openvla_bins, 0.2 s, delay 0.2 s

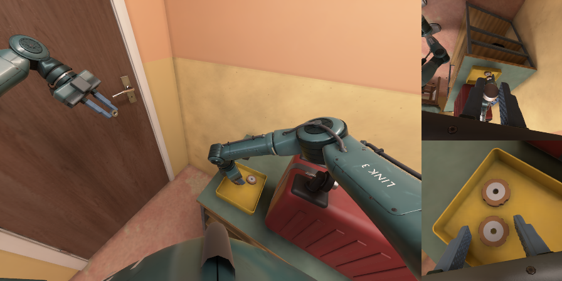R 130 162 647, 51 54 67, 28 63 -72, 62. L -341 -97 476, 56 59 58, 32 -80 51, 21. Base. Head 2 41. Camera 591, 0 -76 -65

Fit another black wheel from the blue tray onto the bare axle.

128 102 103 129 121 125 144 128 128 128 128 128 128 1 128 128 128 128 128
